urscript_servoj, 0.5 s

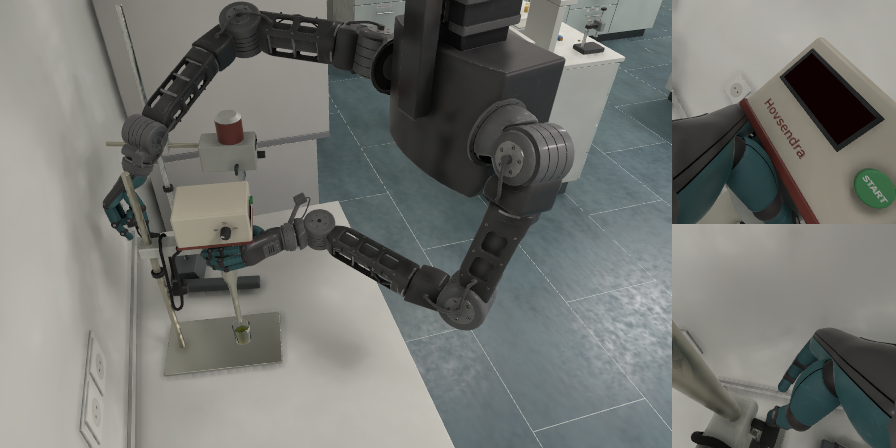R joints 100 46 -120 83 -91 40 -110, 660 -250 374, -9 45 -89, 91 -34 -26, 14, tips 15 23 126, 15 61 125, 7 44 74, -10 40 66. L joints 10 4 -59 98 114 49 -19, 496 -142 371, 64 -77 -8, -77 -64 0, 96, tips 7 10 122, 17 -106 124, 3 -100 125, -13 -101 121. Torso joints 690. Base. Camera 669 747 1138, -35 -68 -64, -88 47 -1
servoj([1.7532, 0.8098, -2.1017, 1.4447, -1.5815, 0.6936, -1.9186]) # right
rq_move(217) # right
set_thumb([0.015, 0.023, 0.126]) # right
set_index([0.015, 0.061, 0.125]) # right
set_middle([0.007, 0.044, 0.074]) # right
set_ring([-0.010, 0.040, 0.066]) # right
servoj([0.1795, 0.0715, -1.0367, 1.7032, 1.9924, 0.8559, -0.3232]) # left
rq_move(0) # left
set_thumb([0.007, 0.010, 0.122]) # left
set_index([0.017, -0.106, 0.124]) # left
set_middle([0.003, -0.100, 0.125]) # left
set_ring([-0.013, -0.101, 0.121]) # left
set_torso([0.690])
set_base([0.000, 0.000, 0.0000])

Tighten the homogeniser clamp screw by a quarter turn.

servoj([1.7385, 0.8021, -2.1190, 1.4382, -1.6245, 0.6657, -1.8893]) # right
rq_move(255) # right
set_thumb([0.014, 0.063, 0.110]) # right
set_index([0.015, 0.062, 0.125]) # right
set_ring([-0.010, 0.040, 0.065]) # right
servoj([0.1777, 0.0772, -1.0339, 1.7305, 2.0309, 0.8598, -0.3771]) # left
rq_move(35) # left
set_thumb([0.016, -0.034, 0.125]) # left
set_index([0.020, -0.081, 0.129]) # left
set_middle([0.005, -0.082, 0.124]) # left
set_ring([-0.012, -0.094, 0.122]) # left
set_base([0.000, 0.000, 0.0005])
